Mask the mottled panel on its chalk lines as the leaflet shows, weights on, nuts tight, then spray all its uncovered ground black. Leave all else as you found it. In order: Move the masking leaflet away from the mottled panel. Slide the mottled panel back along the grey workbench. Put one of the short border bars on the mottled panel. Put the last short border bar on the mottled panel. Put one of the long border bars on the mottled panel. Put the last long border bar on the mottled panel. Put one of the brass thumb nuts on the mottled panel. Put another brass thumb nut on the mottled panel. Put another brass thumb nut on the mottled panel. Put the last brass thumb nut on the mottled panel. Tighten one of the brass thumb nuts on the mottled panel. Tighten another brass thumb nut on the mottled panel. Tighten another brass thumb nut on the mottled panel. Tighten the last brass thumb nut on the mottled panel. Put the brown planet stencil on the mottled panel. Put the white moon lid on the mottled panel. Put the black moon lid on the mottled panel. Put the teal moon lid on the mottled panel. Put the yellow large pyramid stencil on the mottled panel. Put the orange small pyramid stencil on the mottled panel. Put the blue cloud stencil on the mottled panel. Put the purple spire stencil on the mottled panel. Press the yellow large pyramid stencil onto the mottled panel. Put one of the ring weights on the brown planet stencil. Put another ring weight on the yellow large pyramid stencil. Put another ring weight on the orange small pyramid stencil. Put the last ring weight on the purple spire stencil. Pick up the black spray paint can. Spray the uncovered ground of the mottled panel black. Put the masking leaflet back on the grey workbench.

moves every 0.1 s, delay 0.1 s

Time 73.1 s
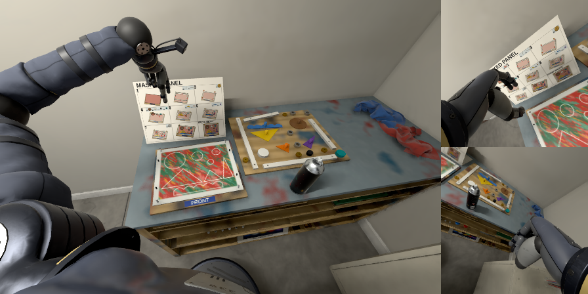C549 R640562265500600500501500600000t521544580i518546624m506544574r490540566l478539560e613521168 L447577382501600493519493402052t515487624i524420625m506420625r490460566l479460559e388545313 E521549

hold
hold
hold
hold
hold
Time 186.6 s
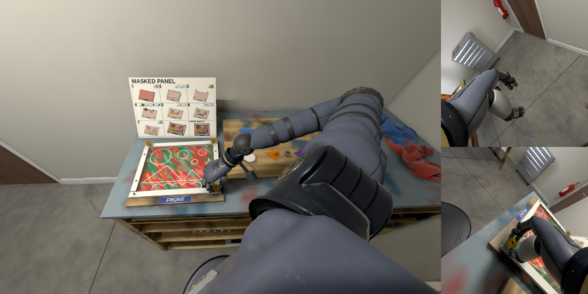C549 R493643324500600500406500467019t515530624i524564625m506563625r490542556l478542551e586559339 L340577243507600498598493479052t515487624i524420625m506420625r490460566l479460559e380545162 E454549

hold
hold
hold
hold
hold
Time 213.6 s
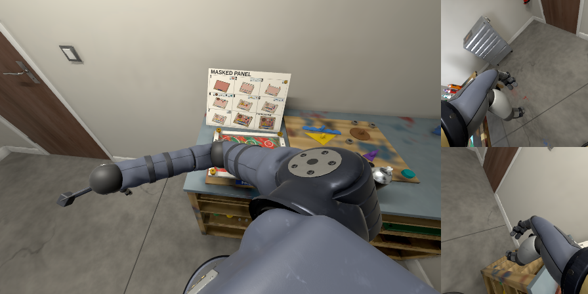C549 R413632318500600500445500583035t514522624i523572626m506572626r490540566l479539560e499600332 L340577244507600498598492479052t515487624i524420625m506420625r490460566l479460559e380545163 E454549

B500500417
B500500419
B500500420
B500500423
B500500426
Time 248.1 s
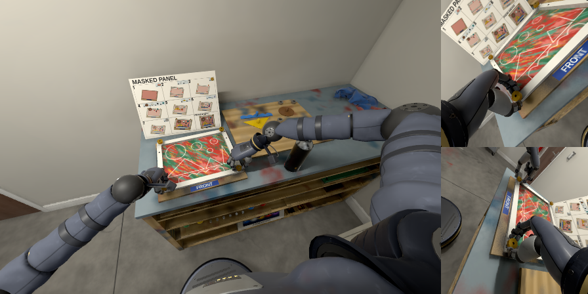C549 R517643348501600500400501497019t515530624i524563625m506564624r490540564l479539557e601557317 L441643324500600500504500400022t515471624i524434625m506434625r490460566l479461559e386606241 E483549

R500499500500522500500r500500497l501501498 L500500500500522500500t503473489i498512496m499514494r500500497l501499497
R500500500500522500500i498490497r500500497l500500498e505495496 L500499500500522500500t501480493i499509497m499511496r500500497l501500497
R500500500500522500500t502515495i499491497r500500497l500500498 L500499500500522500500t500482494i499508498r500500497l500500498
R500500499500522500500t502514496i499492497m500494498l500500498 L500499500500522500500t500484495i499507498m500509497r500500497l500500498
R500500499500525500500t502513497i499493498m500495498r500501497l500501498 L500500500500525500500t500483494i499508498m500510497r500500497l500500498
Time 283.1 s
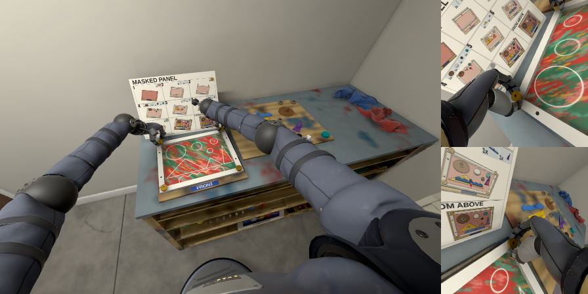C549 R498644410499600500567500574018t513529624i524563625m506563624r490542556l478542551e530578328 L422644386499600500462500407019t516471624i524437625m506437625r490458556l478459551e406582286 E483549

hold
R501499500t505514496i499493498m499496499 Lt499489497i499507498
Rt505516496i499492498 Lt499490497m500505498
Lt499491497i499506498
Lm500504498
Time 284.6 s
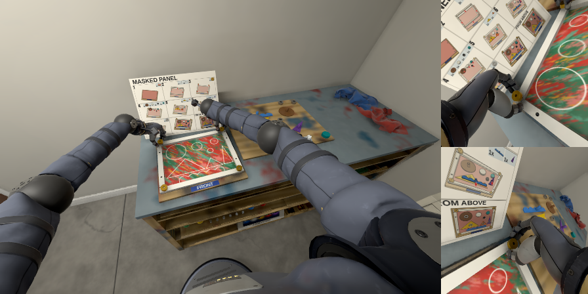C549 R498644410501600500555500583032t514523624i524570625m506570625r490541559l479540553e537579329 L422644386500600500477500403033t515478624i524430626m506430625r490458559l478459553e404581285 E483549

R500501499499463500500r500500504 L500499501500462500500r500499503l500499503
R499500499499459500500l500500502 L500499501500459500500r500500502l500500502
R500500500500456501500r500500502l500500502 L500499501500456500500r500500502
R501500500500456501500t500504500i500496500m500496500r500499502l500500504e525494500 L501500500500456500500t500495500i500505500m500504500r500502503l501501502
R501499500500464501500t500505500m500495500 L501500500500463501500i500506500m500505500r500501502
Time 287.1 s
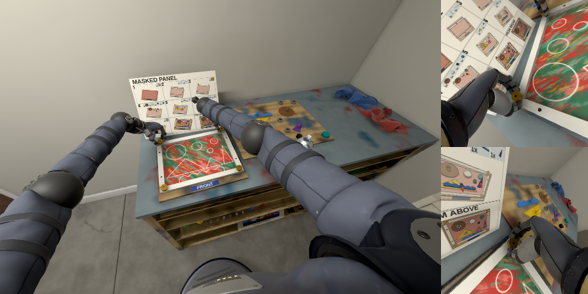C549 R498644410500600500574500567019t514529624i524563625m506564625r490542557l478541551e523576326 L422644386500600500453500412019t515471624i524437626m507437625r490457556l478458551e409581288 E483549

Rt502511497i499496499m500494498 Lt500490497m499503498
Rt501512497 Lt500490498m499503499
Rt501510497 Lt500492498i499505499
R501500500500499500500t500504499i500498499m500497499 Lt500497500i500502500m500501500
Rt500499500i500501500m500501500 L500500500500499500500t500501500i500499500m501500500
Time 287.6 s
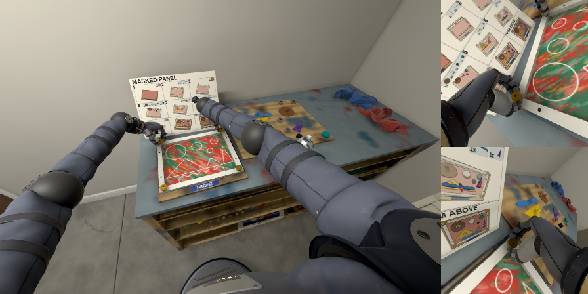C549 R498644409500600500574500567019t515529624i524563625m506564625r490543556l478542551e523576326 L422644386500600500453500412019t515471624i524437625m506437625r490457556l478458551e408581288 E483549

Rt500498500i500502500m500502500 Lt500502500i500498500m501498500
R500500500t500497500i500503500m500504500 Lt500503500i500497500m500497500
R500500501500493500500t500496500i500504500m500504500 L500500499500493500500t500503500i500496500m500496500e492498497
R500500500500483500500t500496500i500504500m500505500r500500503l500499503 L500500499500483500500t500504500i500494500m500494500r500501504l501502502
R501500499500475500500i500504501r500499504 L501500499500475500500m500495500l500501503e486503491
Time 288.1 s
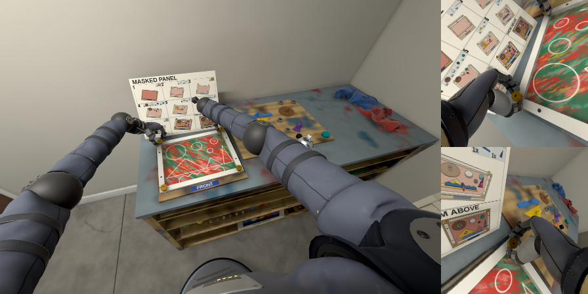C549 R498644410500600500571500570027t515525624i524567625m506567625r490543556l478542551e526577327 L422644386500600500458500409026t515475624i524433626m506434625r490457556l478458551e407581287 E483549

R501500499500470500500r500498507l501498506e549505507 L502500500500470500500r500502507l501502506e494508493
R500500499500467501500m500501500l501499503 L501499500500467500500r500500504l500500504
R499500500499463501500i500501500r500501503l500500503 L501499500500463500500r500499503l500500502
R499500500499460500500r500500502l500500502 L500499501500460500500r500500502l500500502
R500499500500457501500r500500502 L501499501501457500500
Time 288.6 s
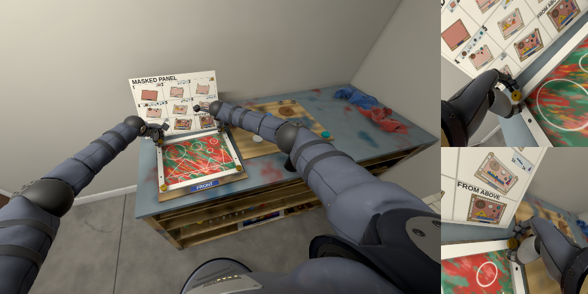C549 R498644410501600500521500598033t515522624i524571625m506571625r490541563l478540556e550580330 L422644385500600499514500401034t515478624i524429626m506429625r490458563l478460557e404583285 E483549

R501500500500455501500t500503500i500497500m500498500r500499502l501499502e527494500 L500500500500455500500t500497500i499504500m500502500r500502503l501501503
R501500501500462501500t500505500i500495500m500495500 L501500500500462500500t500495500i499506500m500505500
R500498501500472501500i500495500 L501499500500471501500t500495500i500506500
R499499501500483501500t500504500i500495500m500495500 L499500500499483501500t500495500i500505500m500505500
Rt500504500i500496500m500496500 L499500500499493500500t500496500m500504500
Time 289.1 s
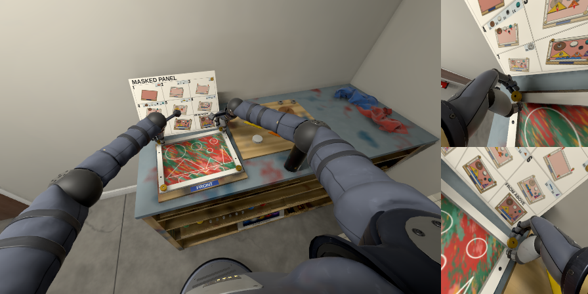C549 R498644409501600500451501587025t515526624i524567625m506567625r490540566l479539559e561579330 L422643386500600501576500434025t515474624i523434626m506433625r490460566l479461560e418582291 E483549

Rt500501500i500499500m500499500 Lt500494499i499504499m500503499r500500499l500500499
R500500499500501500500t501509498i499496499m500497499r500500499l500500499 L500500499500501500500t501485495i499508497m500506497r500500497l500500498
R500500499500508500500t502516495i499493498m500494497r500500497l500500497 L500500499500509500500t502479493i499511496m500508496l501500497
R500500500500518500500m500493497l501500497 L500500499500518500500t501483494i499509497m500507497r500500497
R499500500500530500500t502515496i499491498m500492497r500500497 L499500500500530500500t501483495i498510498m500508498r500500497l501499497
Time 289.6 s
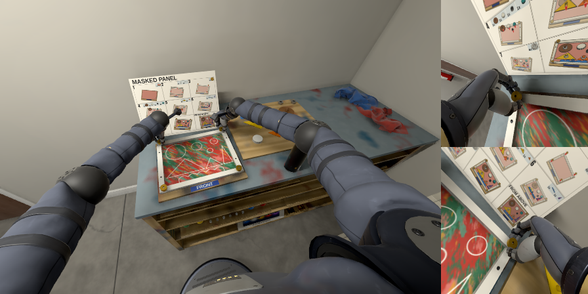C549 R498644409500600500451501587019t515530624i524564625m506564625r490540564l479539558e562579329 L422644386500600500576500435019t516470624i524437625m506436624r490460564l479461558e419582292 E483549

R499499500500540500500r500500497l501501498 L499500500500540500500t501484495i498510497r500500497e465501484
R499499500500545500500i498491497l500500498 L499500500500545500500i498509497r500500497l500500498
R499499500500546499500r500500497l500500498 L500500499500546499500t500486496i499508497m500506497r500500497l500500498
R499499500500542499500t502513496i498493498l500500498 L500500499500542499500t499488497i499506498m500505498l500500498e486494495
R500499500500537499500t503512496i499494498m500494498r500501497l500501498 L500500500500536499500t499489497m500504498r500499497l500499498
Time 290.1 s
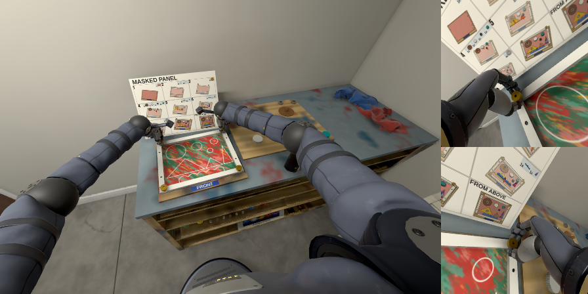C549 R498644410500600499521501598018t514530624i524562625m506563625r490540560l479539554e551580330 L422644386499600500514500401018t516470624i524437625m506437625r491460560l479460554e404583285 E483549

R500499500500533500500t503512497i499495498l500501498 L500500500500533500500t500490497l500499498
R500499500500529500500t503511497m500495498r500501498 L500500500501529499500
R499499500500524499500t503512497i499496499l500501499 L500500500501523499500r499499499l500499499
R499499499500514499500t503513497i499495499r499501499 L500500500500514500500t500488497
R500499499t504514496m499494498l500501499 Lt500487496i498507498m500505498r499499499
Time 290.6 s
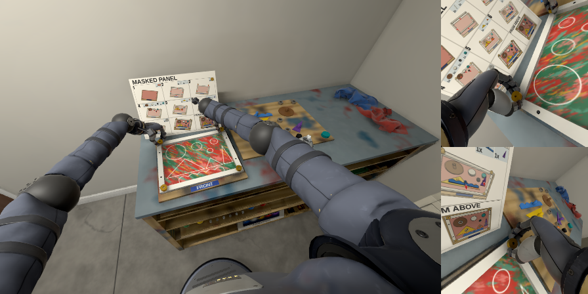C549 R498644410499600500572501570019t514529624i524562625m507563625r490541557l478541552e526577327 L422644386500600500457500410019t516471624i524437625m506436625r490459557l479459552e407581287 E483549

Rt503512497i498493498r500501499 Lr500498499
Rr500501499
Rt503511497i499494498m500495498 Lt500486496i499508498m500506498
Rt502509498i499495499m500496499 Lt500488496i499507498m500505498
Rt501504499i500498499m500498499 Lt500495499i500503499m500502499
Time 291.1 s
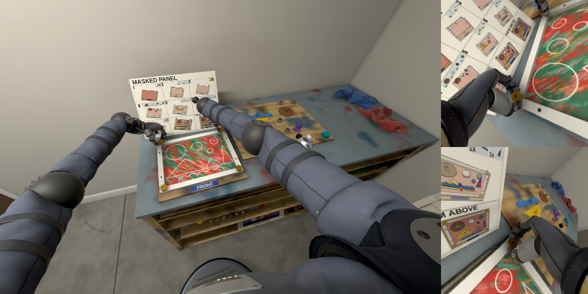C549 R498644410500600500574500567019t515529624i524563625m506563625r490543556l478542551e523576326 L422644386500600500453500412019t516470624i524437625m506436624r490457556l478459551e408581288 E483549

R500499500500499500500t500499500i500501500m500501500 L500499500500499500500t500501500i500499500m500499500
Rt500498500i500502500m500502500 Lt500502500i500498500m500498500
Rt500497500i500503500m500503500 Lt500503500i499497500m500497500
R500500500500493500500t500496500i500504500m500504500 L500500500500493500500t500503500i499496500m500496500e492498497
R500500500500483500500t500495500i500506500m500505500r500498504l500499503 L500500500500484500500t500504500i500494500m500495500r500502504l500501502
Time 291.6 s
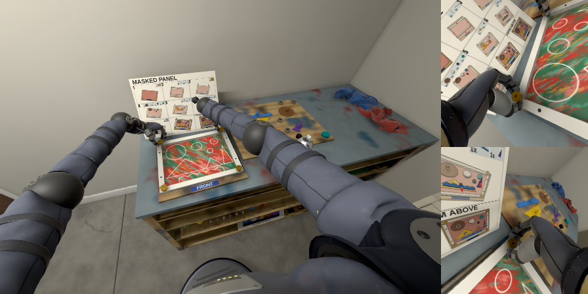C549 R498644410500600500574500568024t515527624i524565625m506566625r490543556l478542551e524576327 L422644386500600500454500411024t516473624i524435625m506434625r490457556l478459551e408581288 E483549

R501501500500475500500t500497500r500499504 L501501499500475500500t499503500l500502505e487504491
R501500500500470500500r500498504l501498506 L502500499500470500500r500502507e493509492
R501500499500467500500r500499505l500499504 L501499499500467500500t499501500m500499501
R500500499500464501500m501501500l500500503 L500499500500463500500r500500504l500500502
R499500500499460501500r500500504l500500502 L500500501500460500500r500500502
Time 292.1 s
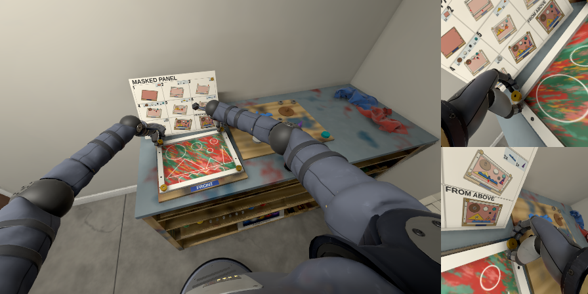C549 R498644410501600500534500594033t515523624i524571625m506571625r490540561l478540556e546581330 L422644385500600500499500400033t515477624i524429625m506429625r490460563l478461556e403583284 E483549

R500501500499457501500r500500502e533497499 L500500501500457500500r500500502l501500502
R501501500500456501500t500502500i500497500m500498500r500500502l501499502 L500500500500455501500t500498500i500503500m500503500r500500502l501500503
R501499501501462501500t500505500i500495500m500495500e517493500 L501499500500461501500t500496500i500505500m500506500
R500499501500472501500i500495500 L501500500500471500500i500505500
R499498501500483501500t500504500i500495500m500495500 L499500499500483500500t500496500i500505500m500506500
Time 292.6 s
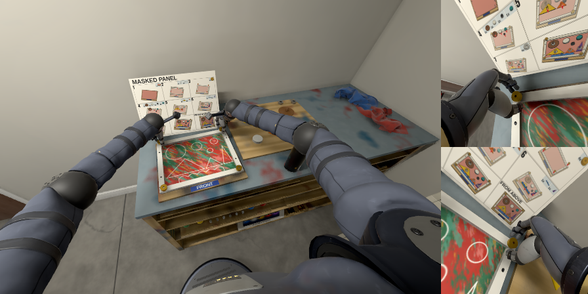C549 R498644409501600500460500592029t515524624i524569625m507569625r490540566l479539559e561579329 L422644386500600500569500427029t515475624i524432625m506432626r490460566l479461560e416583290 E483549

R499500499t500504500i500496500m500496500 L499500499499493500500t500497500i500504500
R500500499500499500500t500501500i499499500m500499500 Lt500497500m500501499
R500500500500501500500t501510497i499495498m499496498r500500499l500500499 L500500500500501500500m500503499
R500500500500509500500t502519494i498490497m499492496r500500497l500500497 L501500499500509501500t501488497i499506498m500507497r500500498l500500498
R500500500500518500500t503521493i499489497m499491496l501500497 L500500499500518500500t501484495i499508497m499509496r500500497
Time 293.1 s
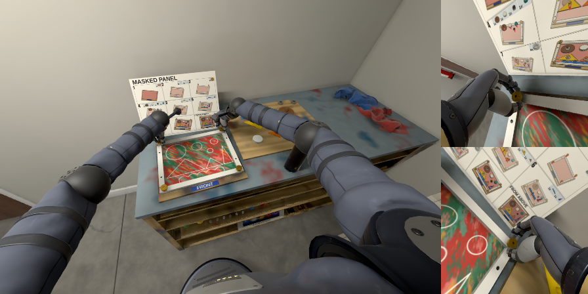C549 R498644410500600500447500585021t515528624i524564625m506564625r490540566l479539559e562579329 L422644386500600500579500439022t515472624i524436626m506436625r490459566l479461560e421582293 E483549

R499499500500530500500t503521493i498488496m500491497r500500497e492506499 L500500500500530499500t501488497i499506498m499507497l501500497
R499499500500540500500r500500497l501501498 L500500500500540500500t500490497r500500497
R499499500500545500500t503519494i498489497m500493498l501501498 L500500499500545500500t500488497m500507498r500500497l501499498e468500485
R499499500500546500500t504518495i498490497m500494498r500500497l500500498 L500500499500546499500t500487496i499506498r500500497l500500498
R499499500500542499500t504516495i499491497m500495498r500500497l500500498 L499500499500542499500m500508497r500500497l500500498e486494495
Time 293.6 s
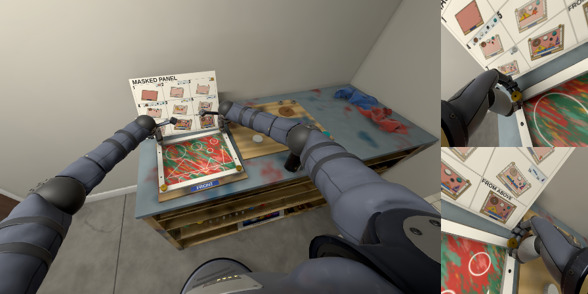C549 R498644410500600499503501600017t513530624i524563625m506562624r490540561l479540555e555581329 L422644386499600500531500405019t516470624i524437625m506437625r490460562l479460556e407583286 E483549

R500499500500537499500t504514496i499493498m500496499l500500498 L499500500500536499500t499488496r500500497l500500498
R500499500500533499500t504513497r500501498l500501498 L500500500500533500500l500499498
R500499501500529500500t504512497i498494498m500497499 L500499500501529500500m500507497r500499497l500499498e508496507
R500499501500524500500t504511497r500501499l500501499 L500499500501524499500
R500499499500514499500t504511497i499496499m500498499r500501499l500501499 L500500500500514499500t499487496m500508497l500499498
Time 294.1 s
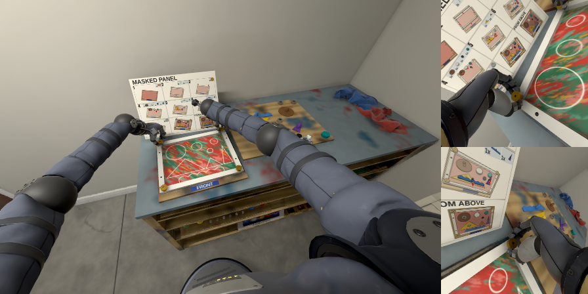C549 R498644410499600500566501576018t513529624i524563625m506562625r490541558l479540552e531579328 L422644386499600500465500407018t516470624i524437625m506437625r490459558l479459553e405581286 E483549

Lt499489497i499505499m500507498r499499499
Rr499501499l500501499 L500499500t498491498i499504499m500505498
R500500500i499494498r499501499 Lr499498499
Lt498491498
Lt498492498m500505498
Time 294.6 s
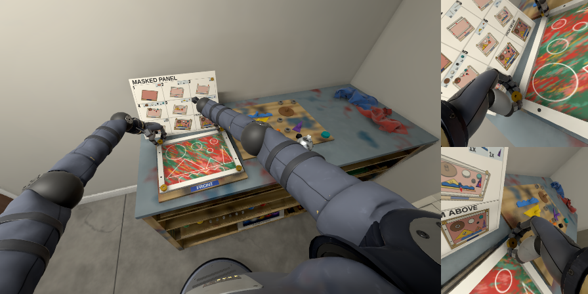C549 R498644409500600500574500567019t514529624i524564625m506563625r490542556l478542551e522577326 L422644386500600500453500412019t515471624i524437625m506437625r490458556l478458551e408580288 E483549

hold
Rt504512497i499493498m500497499r500501500 Li499503499
hold
hold
L499499500t498493498m500504499
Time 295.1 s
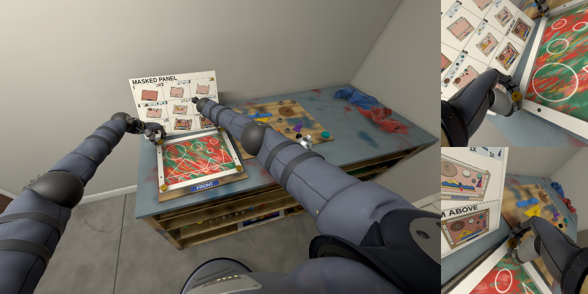C549 R498644410500600500574500567019t514529624i524563625m506563625r490543556l478542551e522577326 L422644386500600500453500412019t515471624i523437625m506437625r490457556l478458551e408580288 E483549

hold
hold
L499500500
Rt502508498i499496499m500498499 Lt499494498i500503499
R500499500500499500500t501502500i500499500m500499500 Lt500499500i500501500m500501500
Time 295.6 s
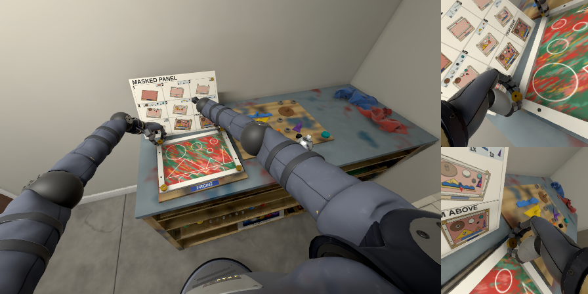C549 R498644410500600500574500567019t514529624i524563625m506563625r490543556l478542551e522577326 L422644386500600500453500412020t515471624i523437625m506436626r490457556l478458551e408580288 E483549

Rt500499500i500501500m500501500 Lt500501500i500499500m500499500
Rt500498500i500502500m500503500 Lt500503500i500497500m500497500
R500500500500498500500t500497500i500504500m500504500 L499500500500497500500t499503500i500496500m500496500
R499500501500490500500t500495500i500506500m500506500r500500501l500500501 L499500500500489500500t499505500i500494500m500493500r500501501l500500501
R500501500500480500500t501495500m500505500r500499502l500498504 L501500499500480500500m500495500r500502504l501502503
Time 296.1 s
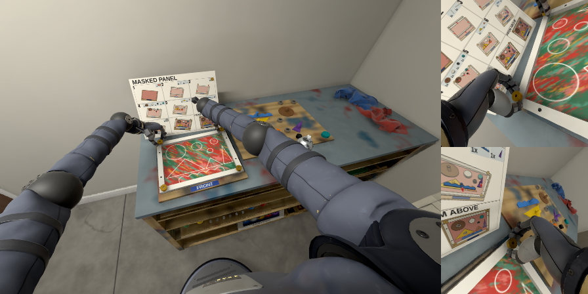C549 R498644410500600500573500569024t514527624i524566625m506566625r490543556l478542551e525577327 L421644386500600500455500411025t515474624i524434625m506433626r490457556l478458551e408580288 E483549

R502500500500472500500t501497500r500498506l500499503 L503500499500473500500i500497500l501502505e488506491
R502500499500469501500m500502501r500499504l500499504 L502500499500469500500t500501500r500501507l500501503
R501500499499466501500i499501500e544502503 L501500500500465500500i500499500l500500502e501506498
R500500499499462500500r500500502l501498504 L500499501500461500500r500501504l500500502
R500499500500458500500 L501500501500458500500r500500502
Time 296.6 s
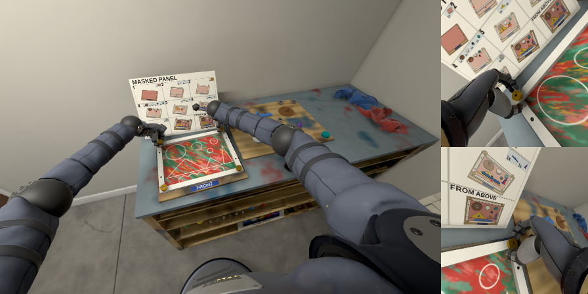C549 R498644410500600500530500595034t515522624i524571625m506571625r490541561l478540555e548582329 L421644386500600500505500400034t515478624i524429625m506429626r490459563l478460555e403583284 E483549

R500500500500456501500r500500502l501499503 L500500500500456500500r500500502l500500502
R501499501500458501500t500505500i500495500m500494500r500499503e522493500 L501500500500457500500t500496500i500504500m500506499l501501503
R500499501500466501500r500499503 L501499500500465501500
R500499502500476501500i500495500m500494500 L500500499499476501500t500496500i500504500m500506500
R499500500500487501500t500504500i500495500m500496500 L499501499499487500500t500496500i500505500m500504500
